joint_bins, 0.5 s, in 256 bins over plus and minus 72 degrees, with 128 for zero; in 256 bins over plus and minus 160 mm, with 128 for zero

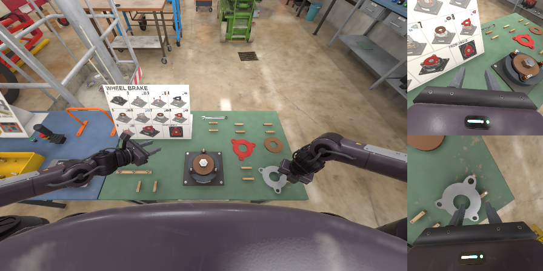R joints 75 82 -111 118 -62 -25 -25, 308 -378 61, 1 -13 -99, -53 -84 10, 48. L joints 34 87 -82 123 5 -5 -119, 433 227 138, 64 -50 -59, -62 -79 0, 46. Torso joints 891. Base. Head 0 57. Camera 124 0 708, 54 0 -84, 0 -100 0

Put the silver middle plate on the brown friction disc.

132 121 114 120 139 128 127 111 128 128 128 128 128 128 128 107 128 128 128 128 128 128
